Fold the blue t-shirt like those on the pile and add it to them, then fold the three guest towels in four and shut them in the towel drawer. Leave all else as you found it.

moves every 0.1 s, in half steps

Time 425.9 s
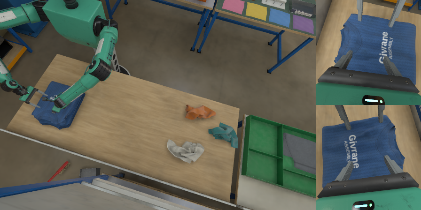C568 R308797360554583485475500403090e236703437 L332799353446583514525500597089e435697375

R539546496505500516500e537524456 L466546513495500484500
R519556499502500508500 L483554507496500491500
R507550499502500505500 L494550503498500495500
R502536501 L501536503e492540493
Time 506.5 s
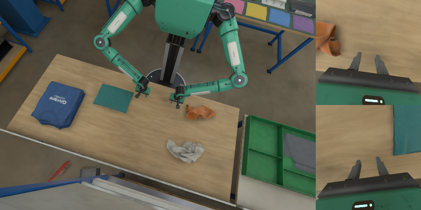C568 R491811392500600500403500525043e424714438 L559806376496600501403496525040e644708381

L559434488506500515500
L566436488505500516500e590448526
L574448485506500519500e592452536
L579464484506500522500e592460548
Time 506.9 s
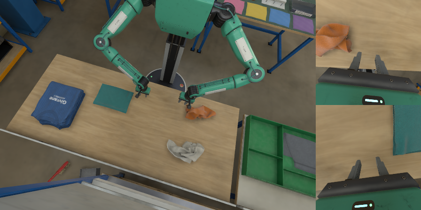C568 R491811392500600500403500525043e424714438 L573793373483598504405483525040e664697388

L584480479506500526500e589470557
L585490478506500531500e580476562
L587496479508500532500
L587496479509500530500
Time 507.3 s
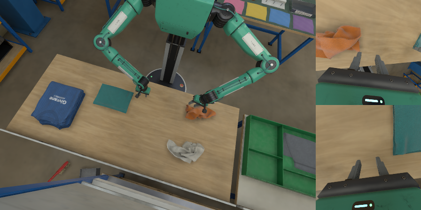C568 R491811392500600500403500525043e423714438 L592790368463592510411461523040e682691401

L585496478509502530500
L585496478508502532500
L585496478507500533500
L581496480508500532500
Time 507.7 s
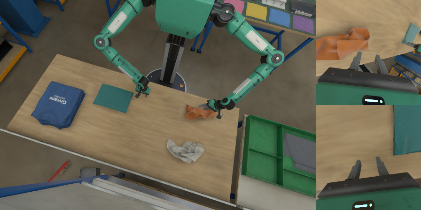C568 R491811392500600500403500525043e423714438 L611790363442580515422440520040e691691413

L576504482508500532500
L568514480508502532500
L560536482506502531500e474546486
L550558484505500525500e460568481
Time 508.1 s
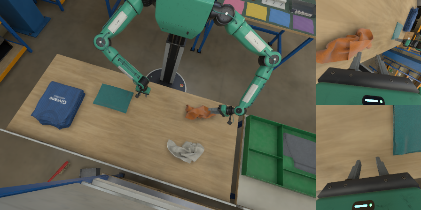C568 R491811392500600500403500525043e423714438 L627794358425564520438423516040e690697414

L540568485505500521500e449590486
L532570492504500518500e439598490
L522556496502500513500e441584491
L514542499502500508500e446566491
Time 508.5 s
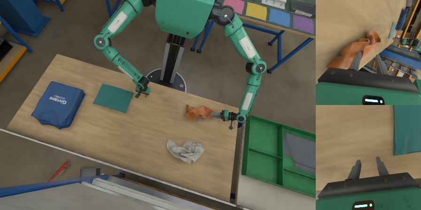C568 R491811392500600500403500525043e424714438 L634807356418552522449415514040e679716412

L504522500
L498506504500500500500
L499496502
L499496502500500500500
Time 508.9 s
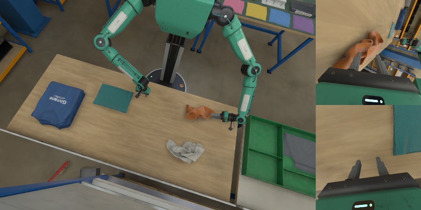C568 R491811392500600500403500525043e424714438 L636812355416550522452413513040e675720412

hold
hold
L498498504
L498498504
hold
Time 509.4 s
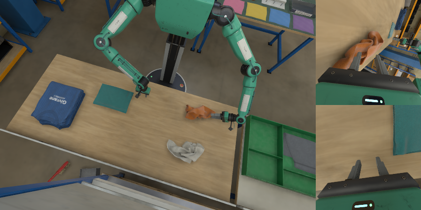C568 R491811392500600500403500525043e424714438 L636812355416550522452413513040e675721411

L496496503
hold
hold
hold
L494502506
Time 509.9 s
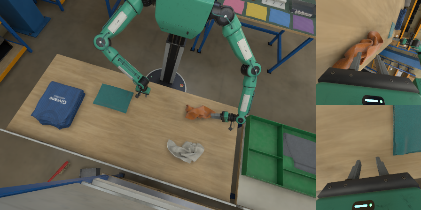C568 R491811392500600500403500525043e424714438 L635812355416550522452413513040e675720411

L488508509
L480512512e491520509
L477514513e491526513
L472514514e491524513
